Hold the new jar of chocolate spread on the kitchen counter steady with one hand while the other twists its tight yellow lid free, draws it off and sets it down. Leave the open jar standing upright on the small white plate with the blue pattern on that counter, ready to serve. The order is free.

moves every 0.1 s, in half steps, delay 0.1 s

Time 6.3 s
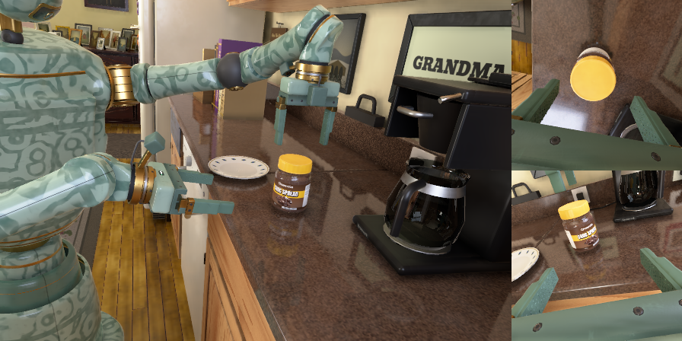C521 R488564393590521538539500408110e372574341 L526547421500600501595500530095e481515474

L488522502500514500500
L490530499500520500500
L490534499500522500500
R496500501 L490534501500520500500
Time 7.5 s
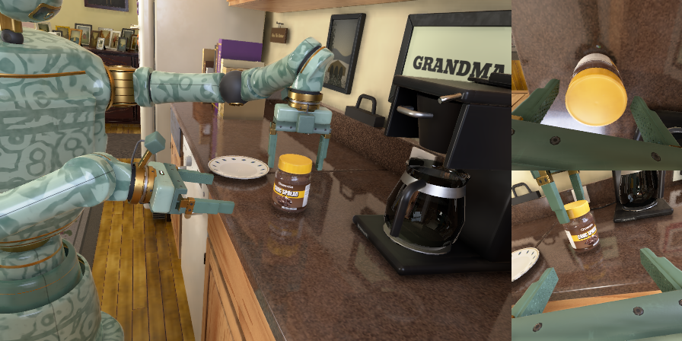C521 R488564393590521538539500408110e372574341 L525560422500600501600500508095e484526478

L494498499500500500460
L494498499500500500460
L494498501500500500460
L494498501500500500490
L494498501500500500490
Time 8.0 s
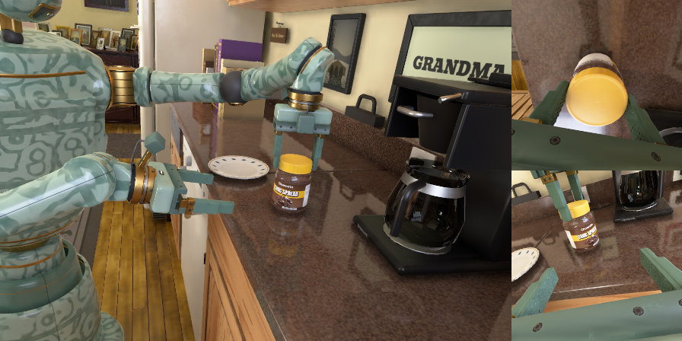C521 R488564393590521538539500408110e372574341 L525560421500600501600500508072e484526477

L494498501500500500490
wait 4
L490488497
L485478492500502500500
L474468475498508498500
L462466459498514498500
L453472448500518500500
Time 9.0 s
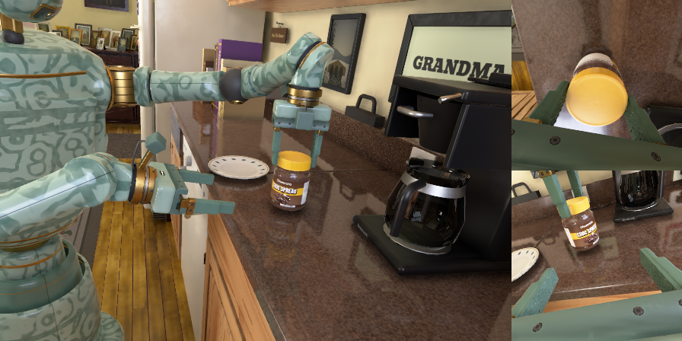C521 R489564393590521538539500408110e372574341 L523557419500600501600500505073e483524476

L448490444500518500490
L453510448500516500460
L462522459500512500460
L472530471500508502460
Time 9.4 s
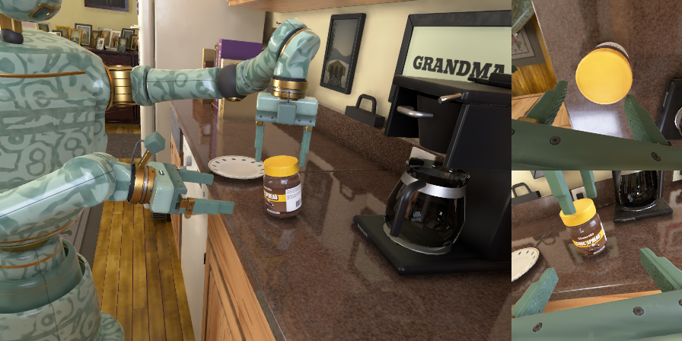C521 R488564393590521538539500408110e372574341 L514554407501600500600499492076e482522468

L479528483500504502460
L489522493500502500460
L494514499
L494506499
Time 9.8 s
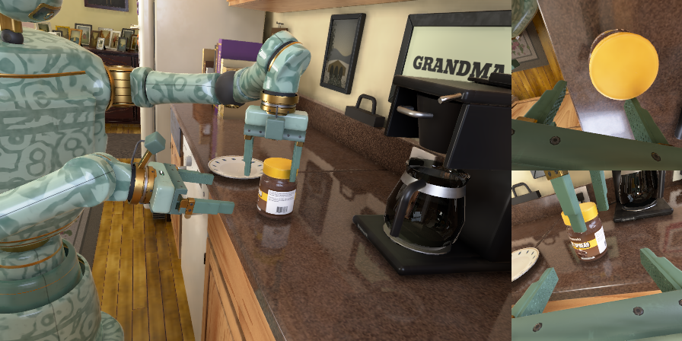C521 R488564393590521538539500408110e372574341 L510560403500600501599500488077e482525465

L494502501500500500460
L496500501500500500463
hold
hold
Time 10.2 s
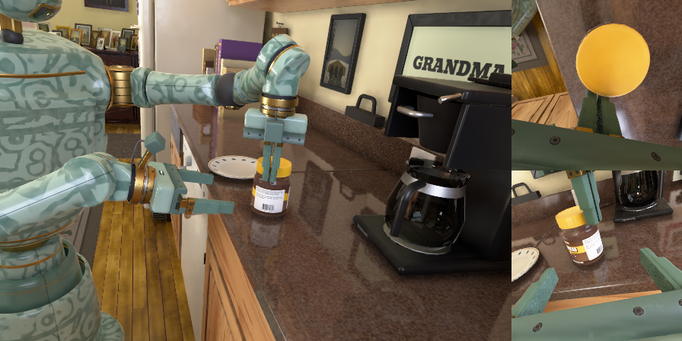C521 R488564393590521538539500408110e372574341 L510561403500600501599500487000e482526465

R494500501 L494500503500500500540
L494500503500500500540
L496500501500500500540
L496498501500500500540
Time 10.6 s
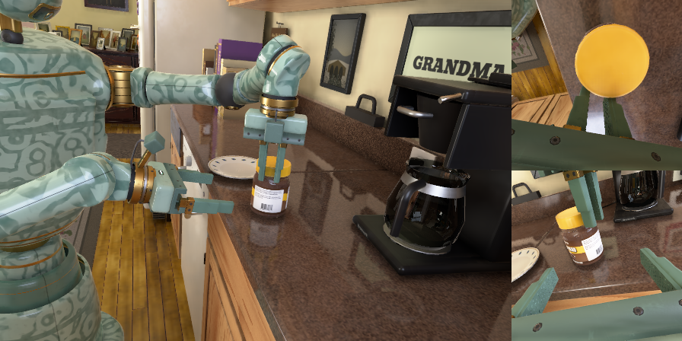C521 R488564393590521538539500408110e372574341 L510561403500600501599500487034e482526466

L494498501500500500540
L494498501500500498522
hold
hold
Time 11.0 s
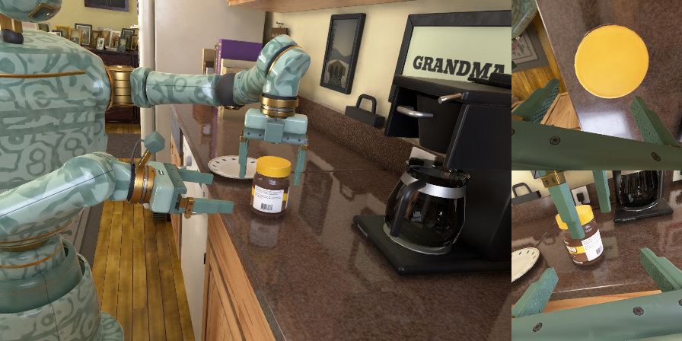C521 R488564393590521538539500408110e372574341 L510561403500600501599500487096e482526466

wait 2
R499500504
R503502510
R513504518
R522504529500498500500
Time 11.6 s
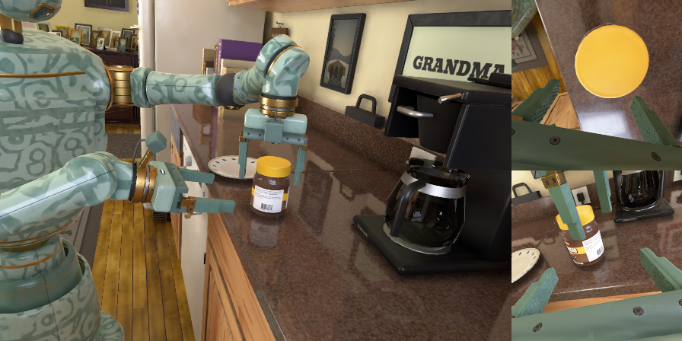C521 R489564394590521538539500408110e373574342 L510561403500600501599500487096e482526466

R529504538 L496498503
R536506546500498500500 L497498506
R541508547500496500500 L498498516
R542508543 L501498526
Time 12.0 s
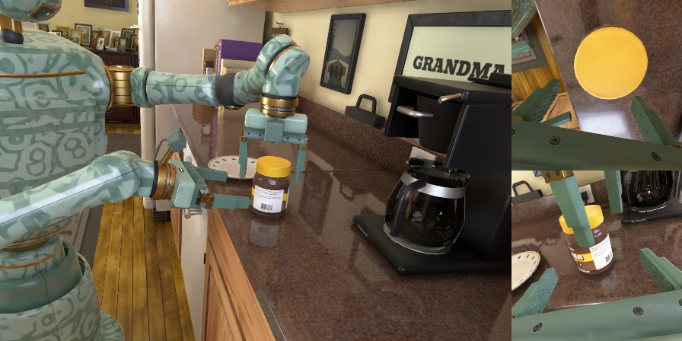C521 R497565402590521539540500408110e380573349 L510561404501600501599500487096e482526466

R543510537500498500500 L502496530
R542512531 L502496532498500500500
R538510525 L502496530
R533510524 L501496526
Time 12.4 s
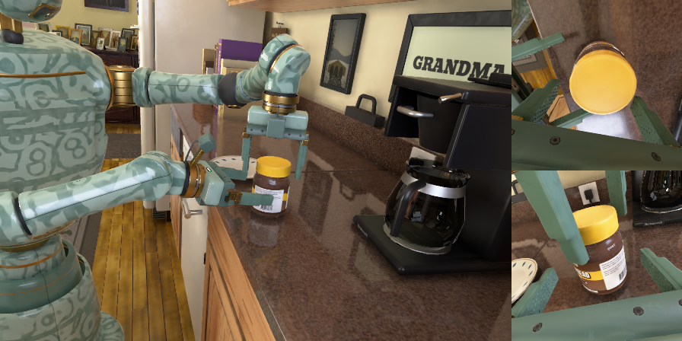C521 R508568410589521541542500409110e389569359 L512561410500600500599500487096e483527473

R525506519500498498500 L498496518
R514504514 L497498510
R507502509 L497498504
R499500506
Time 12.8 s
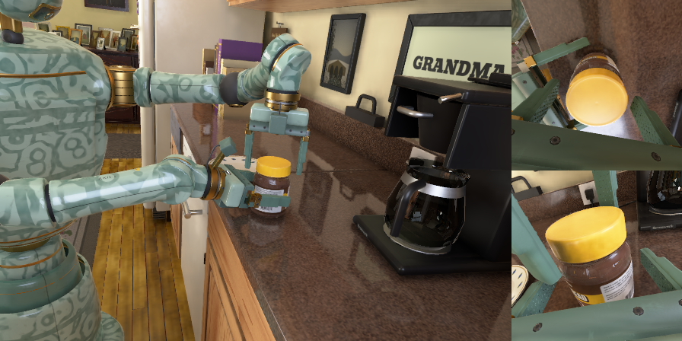C521 R516570415588520543544500410110e395563366 L513560414500600500599500487096e484527477

R491498505
R486500504
R484498504
hold
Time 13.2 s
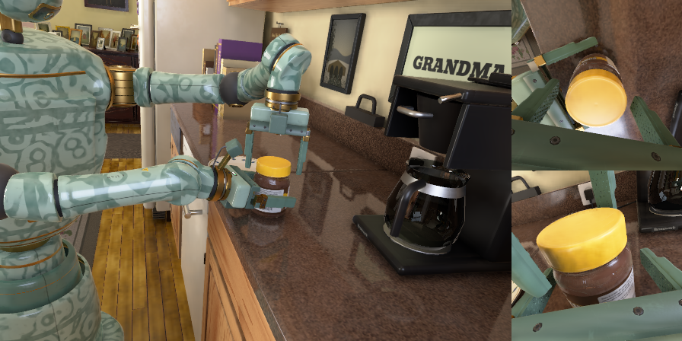C521 R518570415588520543543500410110e397561368 L513560415500600500599500487096e484527477

hold
hold
R478498505500502500460 L494500499500500500460
R478498503500502500460 L494500497500500500460
R480498503500500500460 L496498497500500500460
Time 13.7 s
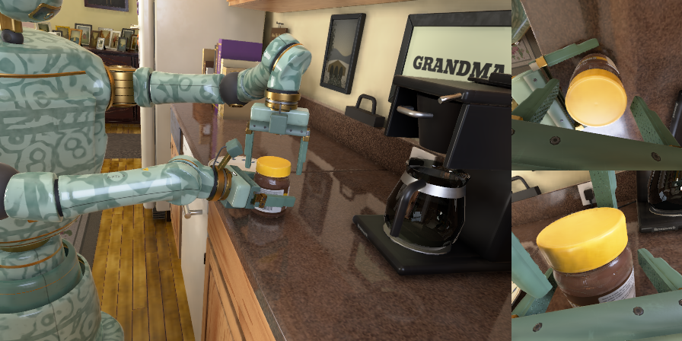C521 R518570415588520542543500410088e396561368 L513560415500600500599500487096e484527477

R480498505500500500490 L496498499500500500460
R482498504500500500490 L496498499500500498490
R482498504500500500490 L496498499500500498490
L498498498500500500490
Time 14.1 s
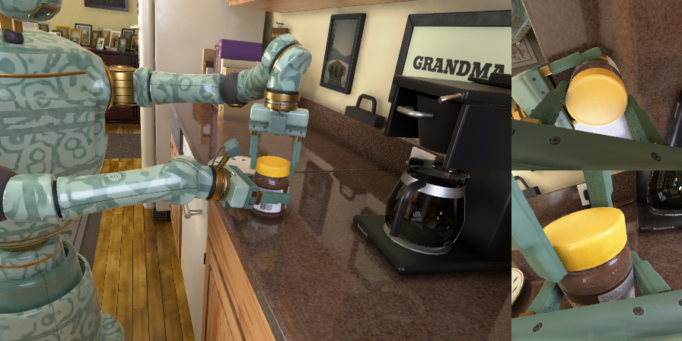C521 R518570415588520542543500410077e396562368 L512560414500600500599500487072e484527476

hold
hold
L496498501
hold
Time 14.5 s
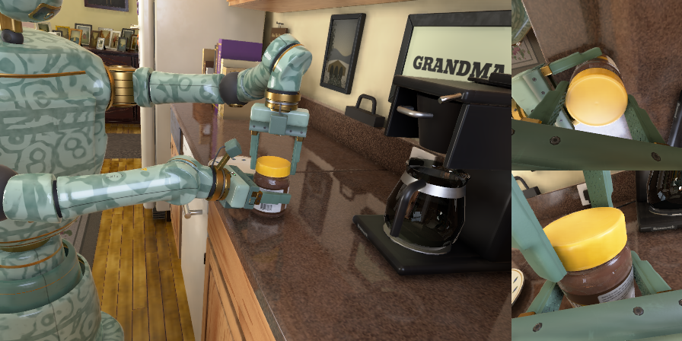C521 R518570415589520542543500410077e396562368 L512560414500600501599501487072e484526476

hold
L496498499500490498500
L496498499500478498500
L498498500500466498500
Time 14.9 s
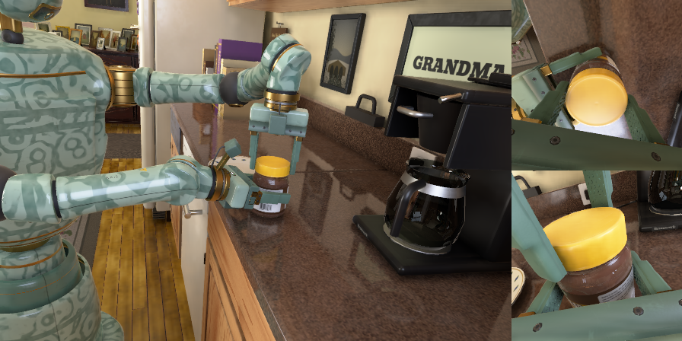C521 R517570415588521543544500410077e396562367 L512560414499600500599501489072e484526476

L504498499500452498500
L506498499499436494500
L506498497499426494500
L506498497499416494500
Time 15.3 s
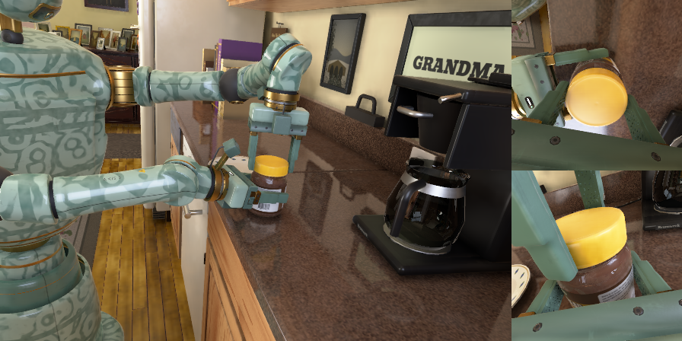C521 R516570415587521545546501411077e396561366 L511560414497600501598502519072e483524477

L504498497499410494500
L500498498499404496500
L498498498500396498500
L498498498498392498500
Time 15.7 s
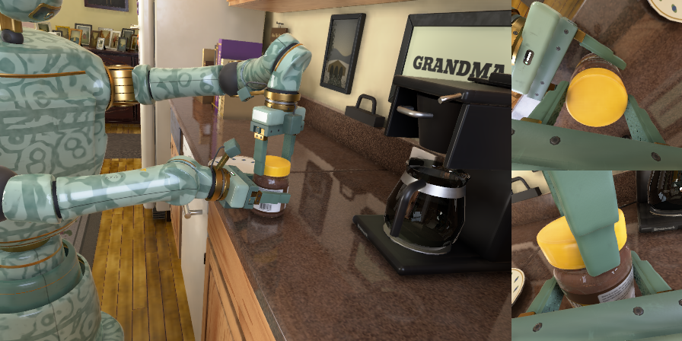C521 R517570415589520542543500410077e396562368 L512560414499600501563500577072e483520478

L498498498498392498500
L497498496498392498500
L497498496500392498500
L497496496498392498500
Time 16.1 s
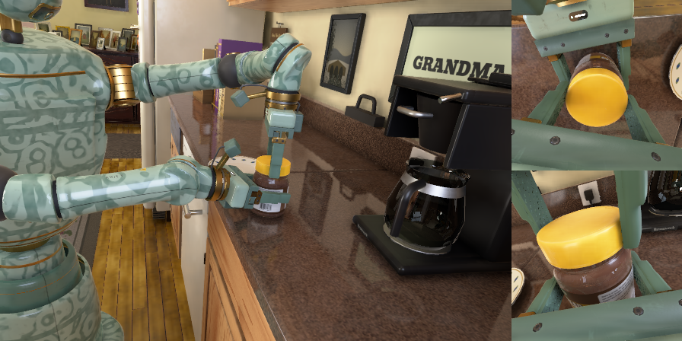C521 R517570415589520542543499410077e396562368 L512560414499600501487499599072e482515479

R482498504500500502500 L497496496498392498500e496484503
L498496498497392496500
L498496498497392496500
L500496498497392496500
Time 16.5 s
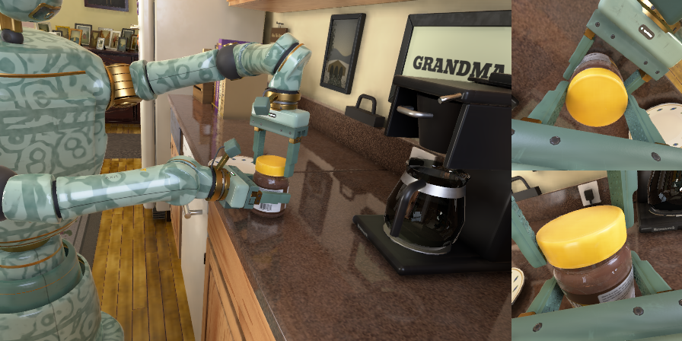C521 R517570415588520542543499410077e396562368 L512560414499600501419498559072e480509479

L499496496497392496500e494484497
L500496498497392496500
L500496498497392496500e500502502
L500496498497392496500e506516503
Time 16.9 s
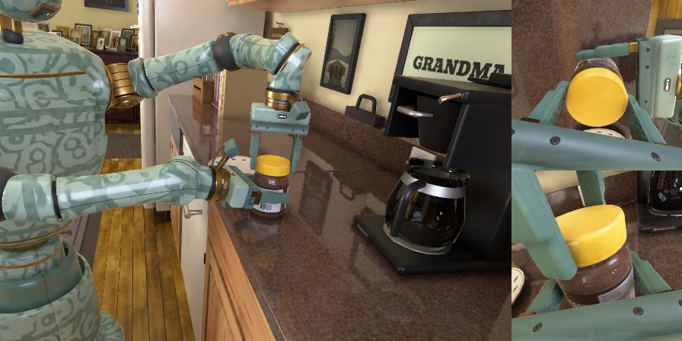C521 R517570415588520542543499410077e396562368 L512560414498600501402499482072e478504478

L500496498497392496500e507518505
R482498504 L498494498497392496500
L498492498497392496500e506510499
L498490498497392496500e508516501
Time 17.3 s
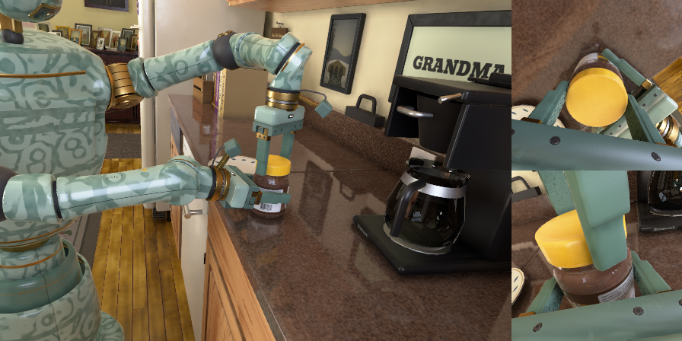C521 R518570415588520542543500410077e396562368 L512560414498600501446500416072e477503478

L498490498497394496500e506514501
L498488498497402496500e506512499
L496488499497414496500e506508497
L496496499498434500500e506514499
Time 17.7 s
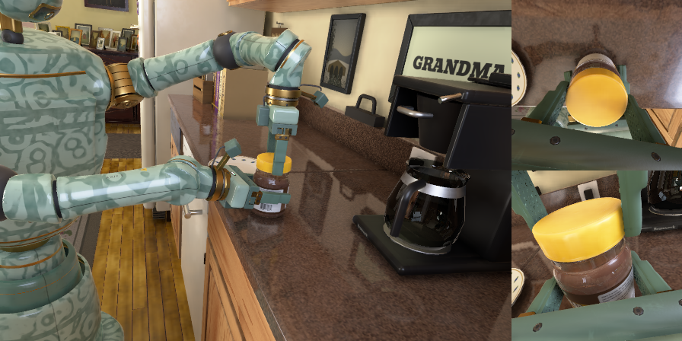C521 R518570415588520542543500410077e396562368 L513558414500600500519500402072e477503478

L496498499500454500500
L496498499500474500500
hold
hold
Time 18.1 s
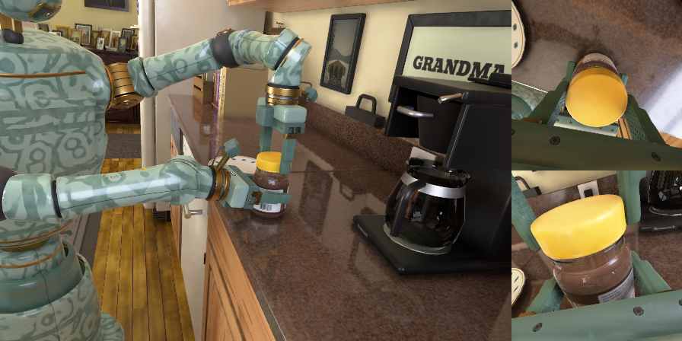C521 R518570415588520542543500410077e396562368 L513558414500600501547501412072e477502478

L496490499
L498482500
L507474509
L519470522
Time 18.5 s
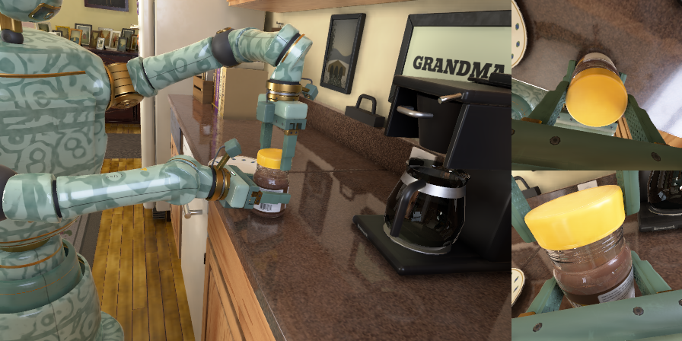C521 R518570415588520542543500410077e396562368 L513555415500600500547500412072e477501478

L535478536
L551490550
L563500560
L567504566e518544502
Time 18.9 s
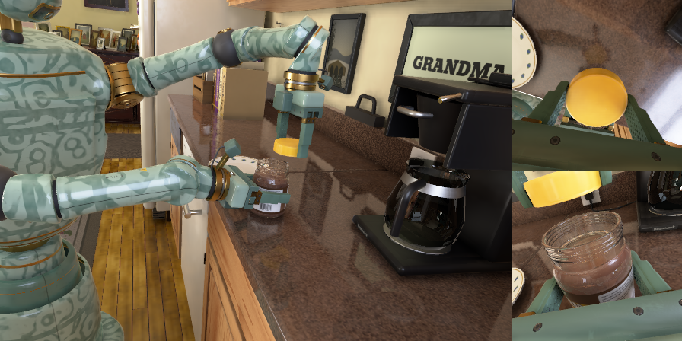C521 R517570415588520542543500410077e396562368 L523551423500600500547500412072e477501481

L565510566e522554495
L561524564e520552487
L545552550
L528576530
